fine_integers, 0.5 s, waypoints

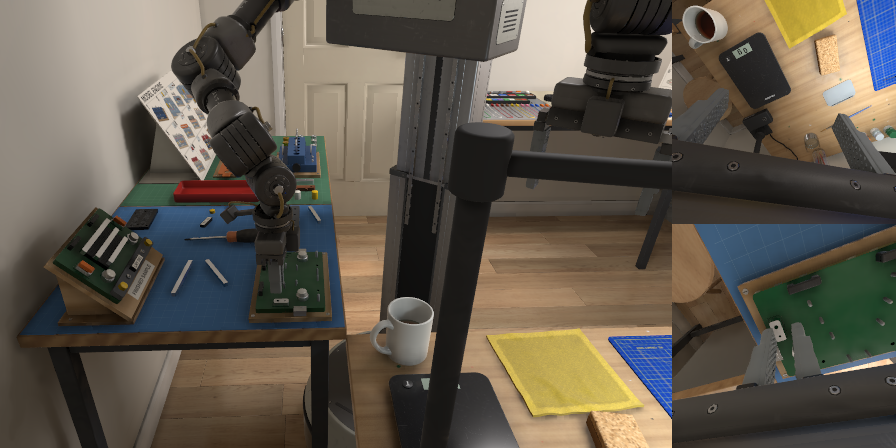R 449 -46 65, 0 1 -100, -84 -55 0, 18. L 398 413 363, 0 0 -100, 0 100 0, 110. Camera 998 479 590, -72 -51 -47, -59 81 2
44939,-4599,6498,-27532,14917,136,1776,39828,41300,36257,3,-31412,17,11000

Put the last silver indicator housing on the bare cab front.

42647,-17907,6698,-18074,24536,1042,2476,39871,41180,36283,-1,-31412,2,11000
